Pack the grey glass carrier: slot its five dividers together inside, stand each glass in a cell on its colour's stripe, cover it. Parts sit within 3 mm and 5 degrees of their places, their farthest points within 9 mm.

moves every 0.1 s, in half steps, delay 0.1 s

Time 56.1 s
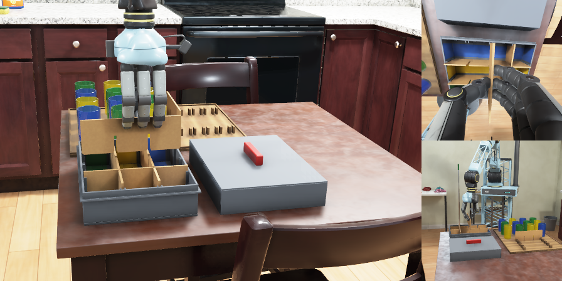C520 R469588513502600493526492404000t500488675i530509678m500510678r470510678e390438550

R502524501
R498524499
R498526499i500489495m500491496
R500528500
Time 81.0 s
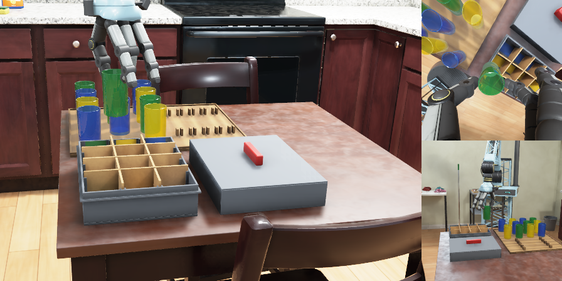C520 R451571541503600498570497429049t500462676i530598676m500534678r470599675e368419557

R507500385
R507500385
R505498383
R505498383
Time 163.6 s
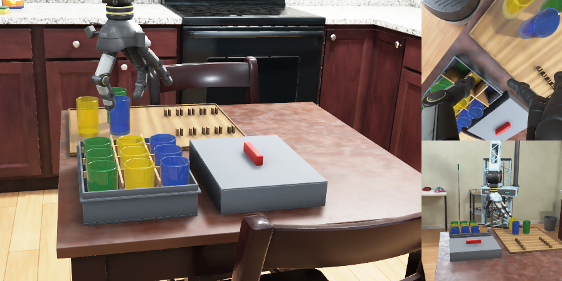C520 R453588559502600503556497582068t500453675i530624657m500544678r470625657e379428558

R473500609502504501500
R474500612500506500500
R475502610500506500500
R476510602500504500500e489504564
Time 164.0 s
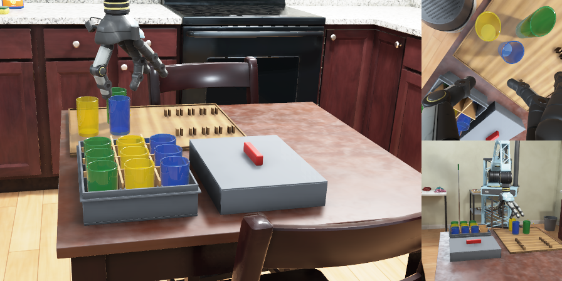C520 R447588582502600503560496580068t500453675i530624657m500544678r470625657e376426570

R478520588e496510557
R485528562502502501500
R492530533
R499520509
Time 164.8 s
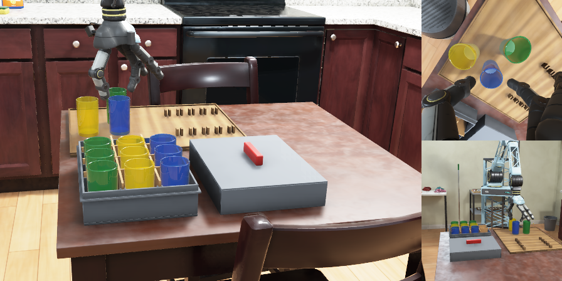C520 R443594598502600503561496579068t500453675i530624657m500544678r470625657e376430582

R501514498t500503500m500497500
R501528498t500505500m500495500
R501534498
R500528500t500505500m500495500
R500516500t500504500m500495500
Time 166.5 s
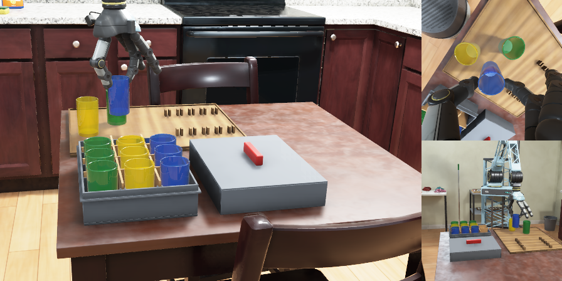C520 R443585598503600503562496579048t500462676i530612667m500534678r470612668e371424580

R527440448500506500500i500492505r500494504e479482477
R541462424500506500500i500492505r500494503
R546478413500506500500
R552492403499506502500
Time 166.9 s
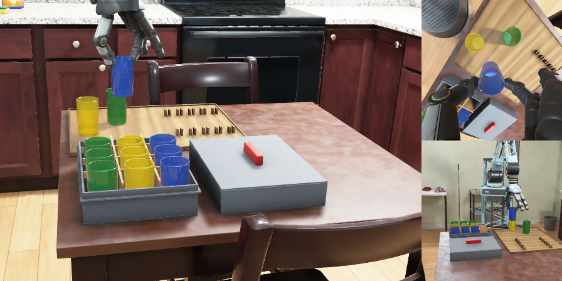C520 R448572589503600503564496576048t500462676i530602673m500534678r470603673e365420575

R554498401500506500500r500496502
R552498403500506500500
R551498402500506500500i500499500r500496502
R551500402500506500500
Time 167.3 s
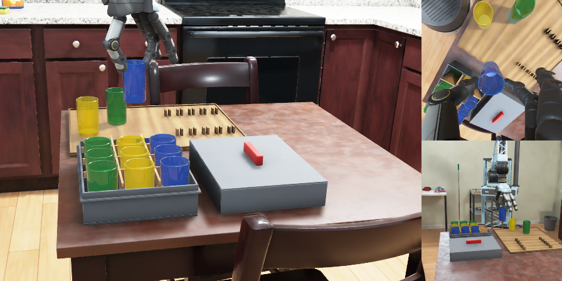C520 R459571570502600503567496574048t500462676i530599675m500534678r470598675e372423567

R551502402498506499500
R548506409498506499500i500498501r500498500
R544510419e534528470
R533518440e532526478
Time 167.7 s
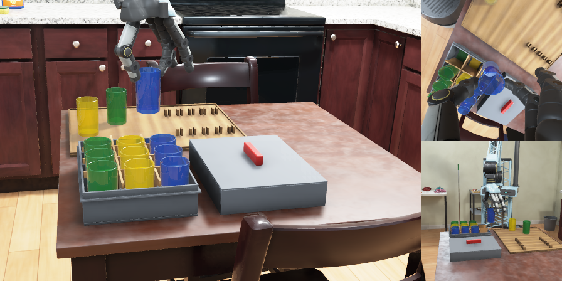C520 R469572550502600503570497571048t500462676i530598675m500534678r470595676e379428558

R520520463e522520486
R506514484e512510493
Re503502499
hold
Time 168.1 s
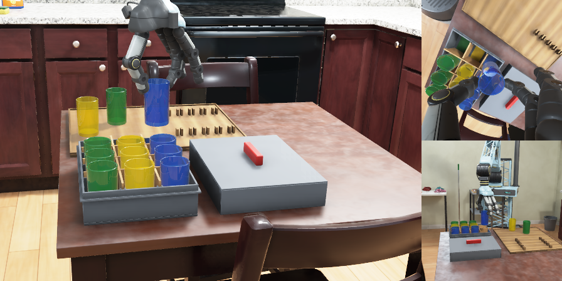C520 R474575541502600503571497571048t500462676i530596676m500534678r470594676e384432555

hold
R500500500
R503508499
R503520499503500499500
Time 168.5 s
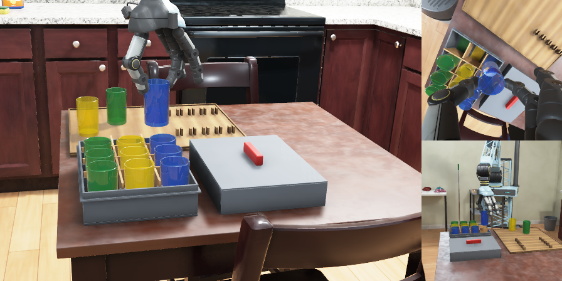C520 R474575541502600502571497571048t500462676i530596676m500534678r470594676e384432555

R506542499
R504560498
R503574499
R500580500
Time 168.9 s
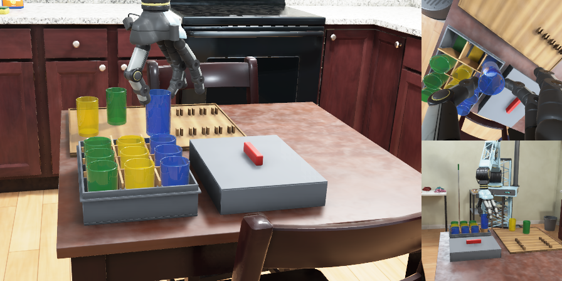C520 R475583541502600504571496571048t500462676i530596676m500534678r470594676e388436553

R498572499500500500500
R497558501
R499542502
R499528502
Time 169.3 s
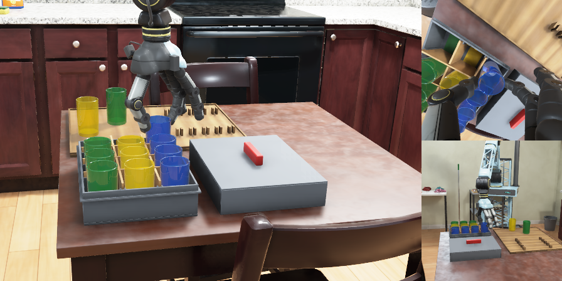C520 R475598541502600504571496570048t500462676i530596676m500534678r470594676e395444552

R500516500
hold
hold
hold
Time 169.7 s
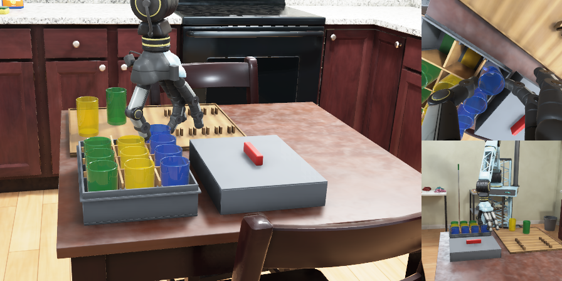C520 R475602541502600504571496571048t500462676i530596676m500534678r470594676e397446552

Rt500510498i500499500m500484496
Rt500503499m500495499
Rt500499500i500501500m500501500
Ri500501500
Rt500499500
R500498500t500499500m500501500
R500484500t500497500i500502499m500503500r500502499e494492506
R500464500t500492500i500510494m500508500r500511495e484480509
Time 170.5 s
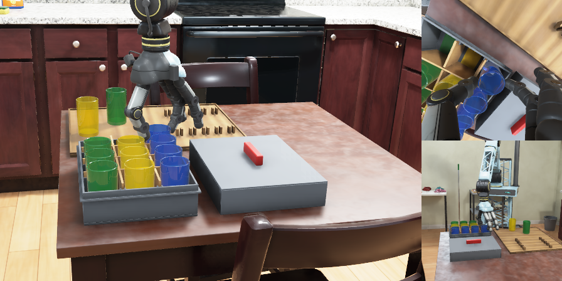C520 R474602541502600504571496571053t500460676i530597676m500537678r470594676e397446552

R496444507t500492500i500516491m500508500r500516491e473468511
R488438521t500495500i500516490r500520488e467462517
R477450549i500515489m500502500r500518488e466462530
R464466579i500512491r500513490e466464544
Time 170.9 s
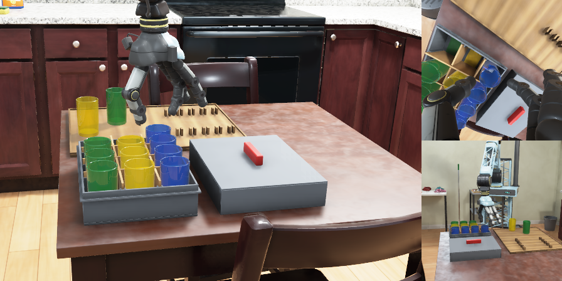C520 R473591544503600504571495571068t500454676i530613667m500544678r470613666e392440554

R455484600i500509492r500508494e468470556
R451494607
R447500609i500503498
R449500610
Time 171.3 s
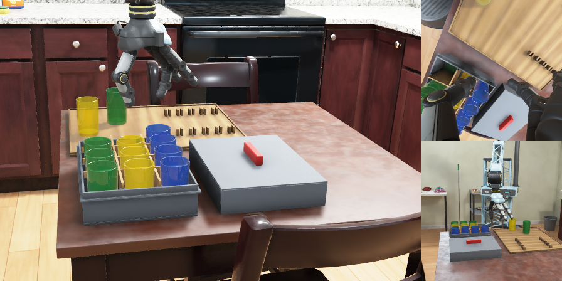C520 R464588564503600503571496570068t500453676i530623658m500544678r470625657e385433564

R449500610
R450500608r500500499
R450500608
R449500610r500502498
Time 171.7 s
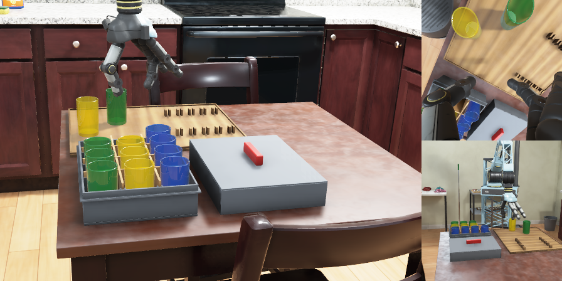C520 R453588586503600503571496570068t500453676i530625657m500544678r470622659e378429575

R450500611500500500500e466492566
R450502608
R451508602
R456518591
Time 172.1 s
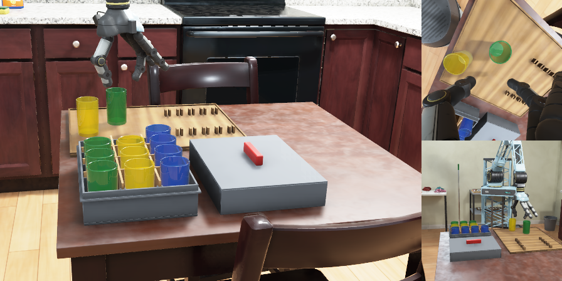C520 R443588608503600503571496570068t500453676i530624657m500544678r470622659e372428588

R470530564
R484532535
R495522511
R499508502
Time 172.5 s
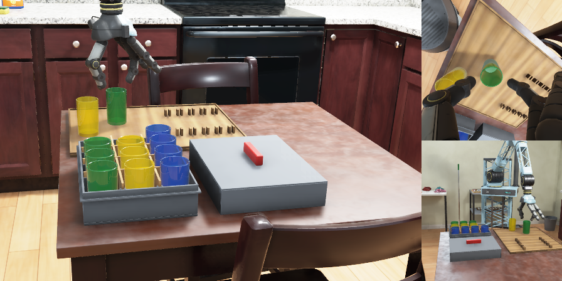C520 R438594619503600503571496570068t500453676i530624657m500544678r470623659e370430596

hold
hold
hold
R500514500t500503500m500497500r500502498
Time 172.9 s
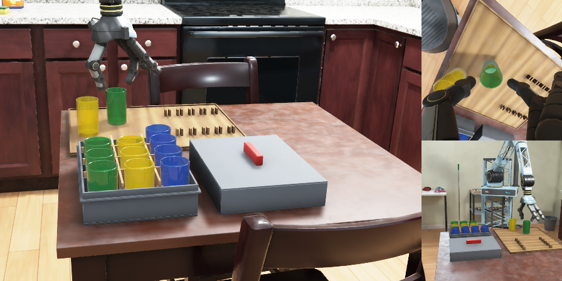C520 R438594619503600503571496570068t500453676i530624657m500544678r470623659e371431597

R500528500t500505500m500495500
R501534498m500495500
R501528498t500505500m500495500
R498516499t500505500m500495500
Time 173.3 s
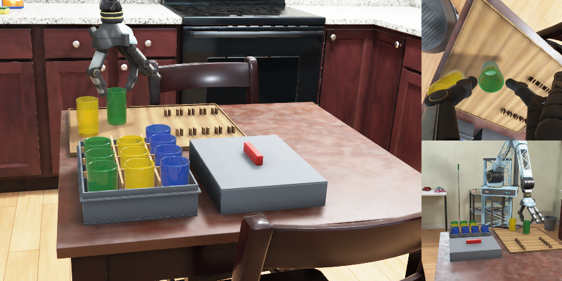C520 R438599619503600503571496570059t500457676i530624657m500540678r470622660e373433597

Rt500505500m500495500
Rt500505500m500495500
Rt500501500m500499500
Rt500504499i500498501m500492498r500502498
R500496500t500509498i500494505m500484496r500498502
R500480500t500514497i500493506m500478494r500494505
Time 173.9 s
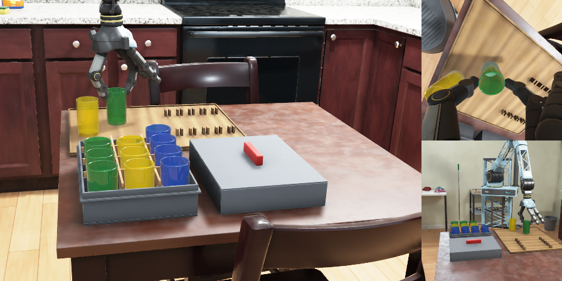C520 R438601619503600503571496570051t500461676i530624658m500536678r470622660e375434598

R500460500i500492506r500492506
R500428500t500515497i500492506r500492506
R499406497i500492506r500494504
R501396491i500492505m500479494e441448480
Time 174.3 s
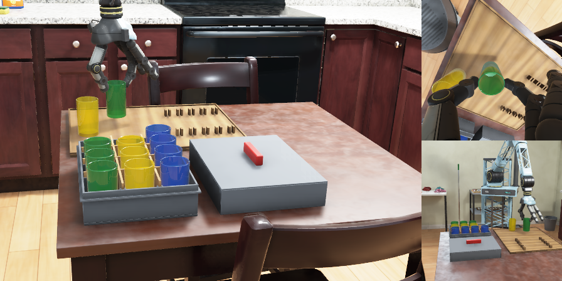C520 R438593619503600503571496570049t500462676i530614665m500534678r470611668e370430596

R499406480499498502500i500492505
R500428452499496502500i500492505r500502498
R503450420499496502500i500492505
R504470392500496500500i500493504
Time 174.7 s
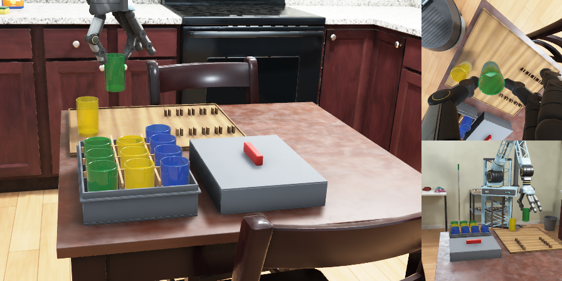C520 R438575615503600503570496571049t500462676i530605671m500534678r470604673e360420590

R505486383500496500500
R504496382500494500500
R503500380499494502500
R503500380497494501500
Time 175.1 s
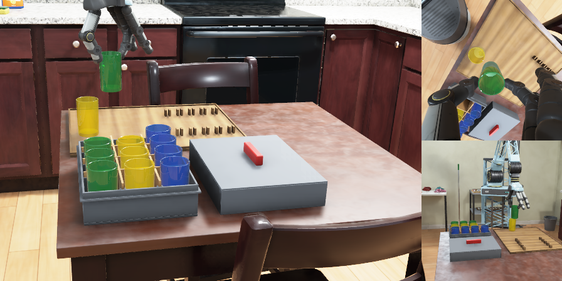C520 R439571593503600504568496574049t500462676i530599675m500534678r470602674e359416578

R503500380498496499500i500498500e505496453
R503500380500496500500e505498453
R504498378500496500500i500498501
R506498379497494501500
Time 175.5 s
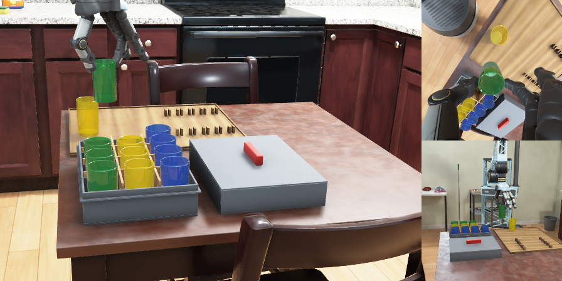C520 R439571568503600504565496576049t500462676i530596675m500534678r470602674e360415567

R505500381
R503506387498496499500
R503512394
R501520422500498500500
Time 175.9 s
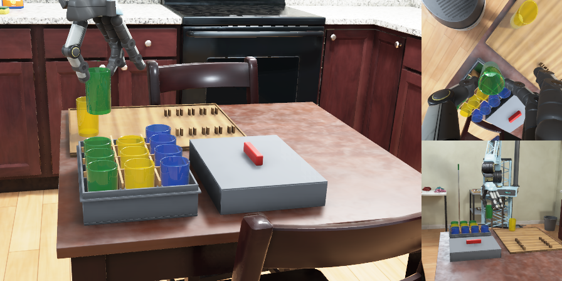C520 R441571544503600503562496578049t500462676i530596676m500534678r470602674e362416556

R500522452
R500516481
R500504493
hold
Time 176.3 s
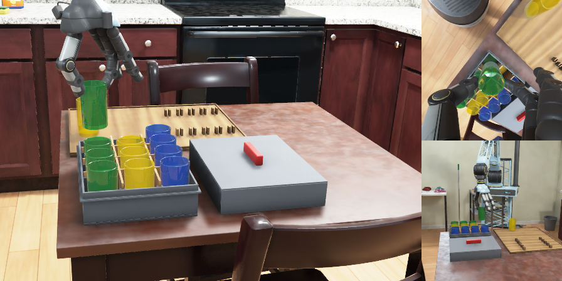C520 R441575533502600504561496579049t500462676i530596676m500534678r470602674e366418550

hold
hold
R502514501
R503532499
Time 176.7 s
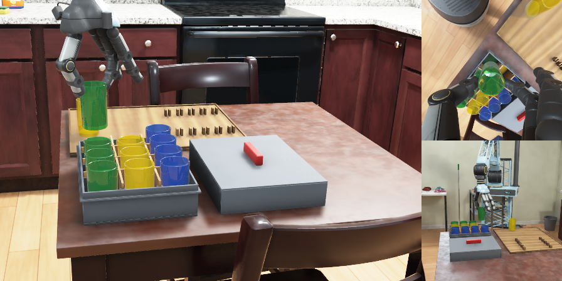C520 R441575533502600503561496579049t500462676i530596676m500534678r470602674e366418550

R503554499501500503500
R503568499
R500578500e553540492
R500578500e552540491
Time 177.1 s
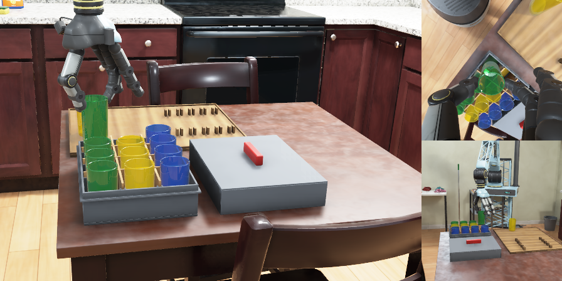C520 R441585533501600503561497579049t500462676i530596676m500534678r470602674e373423549

R497564501e543536490
R500550500501500498500e531528489
R500534500
R499522502
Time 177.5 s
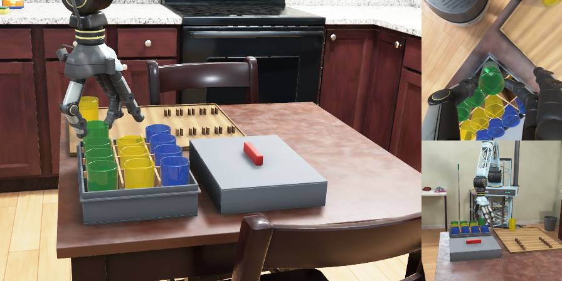C520 R441599532501600503561497579049t500462676i530596676m500534678r470602674e382430547

R500510500
hold
hold
R500500500
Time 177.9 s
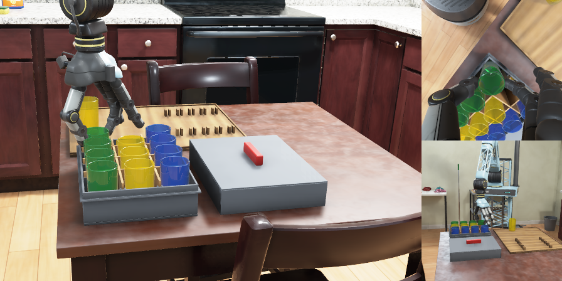C520 R441602533502600504561496579048t500463676i530596676m500534678r470602674e384432546

hold
R500500500
hold
Rt500509498i500499500m500487497r500504498
R500502500t500501500i500499500m500498500r500501500
Rt500499500i500501500m500501500
Ri500501500
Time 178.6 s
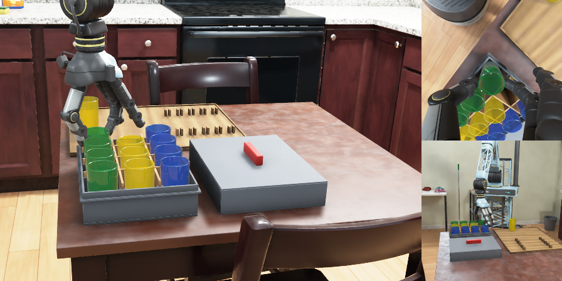C520 R441602533502600504561496579050t500462676i530595676m500535678r470604673e384432546

Rt500499500
R497502501t500499500m500501500
R497494501t500496500i500505497m500504500r500506497
R498478499t500491500i500515491m500509500r500513491
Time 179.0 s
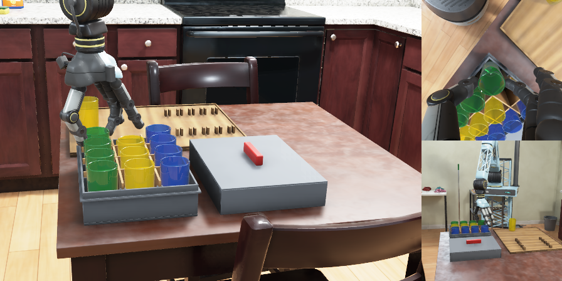C520 R441602533502600504561496579053t500461676i530596676m500537678r470601675e384432546

R501458503i500520488r500517488
R497442512t500495500i500518488m500505500r500512491
R490442534t500499500i500514490m500501500r500512491
R480458566i500509493r500508493
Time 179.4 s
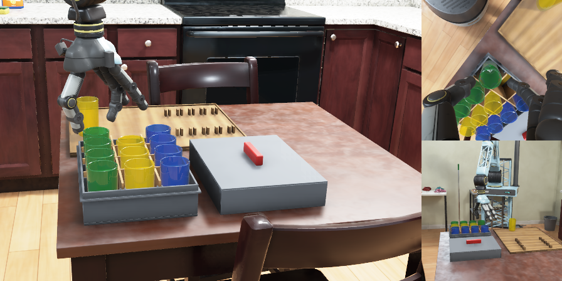C520 R441593534502600504561496579068t500453676i530617664m500545678r470617664e379428548

R473476592i500505495
R469490609i500502498r500503497
R468496613i500502498
R467500615i500503497e480490571
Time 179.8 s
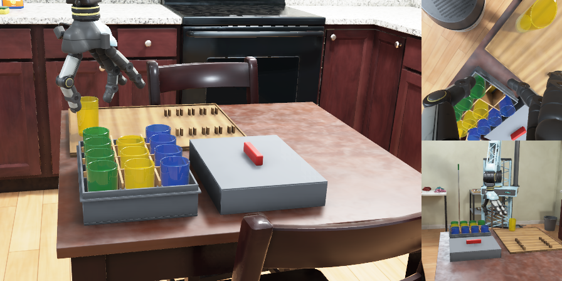C520 R435588553502600504562496579068t500453676i530621660m500545678r470624657e372422557

R468500618i500505496
R466500617
R466502612i500503497
R468510606500500500500
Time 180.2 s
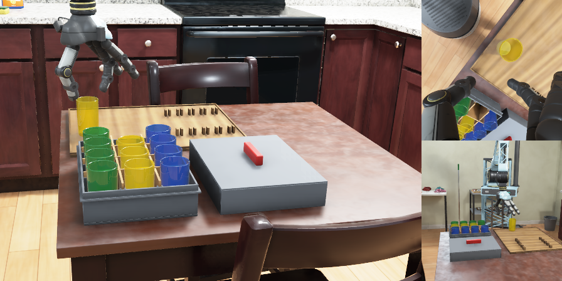C520 R428588576502600503562496579068t500453676i530625657m500545678r470624657e367420571

R473520592
R484530561
R493528529
R499516509
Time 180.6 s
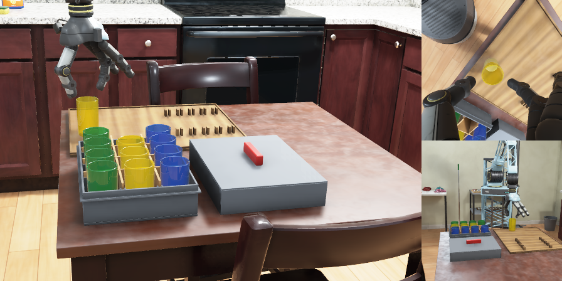C520 R424593592502600503562497579068t500453676i530625657m500545678r470624657e366421582

hold
R500500500
hold
Rt500501500m500499500
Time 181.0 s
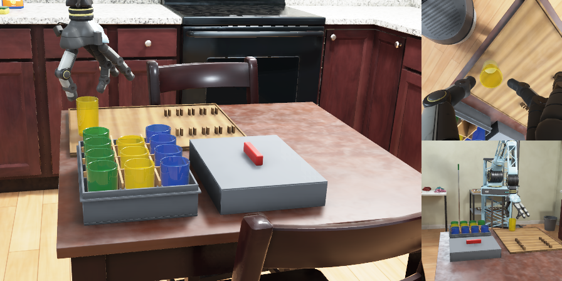C520 R424594593502600503562496579068t500453676i530625657m500545678r470624657e367423583

R500510500t500505500m500495500
R498524499
R498532499t500505500m500495500
R500530500t500505500m500495500
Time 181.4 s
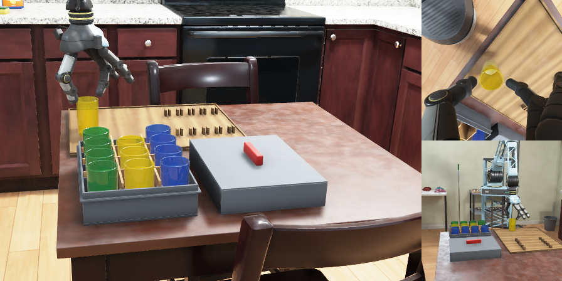C520 R423597593502600503562496579061t500457676i530625657m500541678r470624657e369424583

R500518500t500505500m500495500
Rt500505500m500495500
Rt500505500m500495500
R500500500t500501500m500497500
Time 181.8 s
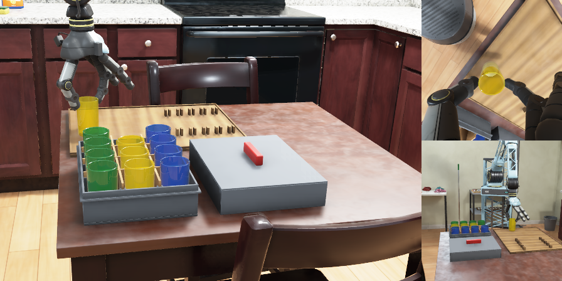C520 R423600593502600503562496579052t500461676i530625657m500536678r470624657e372426583

Rt500506498i500496504m500489497r500496503
Rt500511497i500493506m500482495r500493505
R498488499t500514497i500493506m500479494r500492506
R498470499t500514497i500492506m500479494r500492506
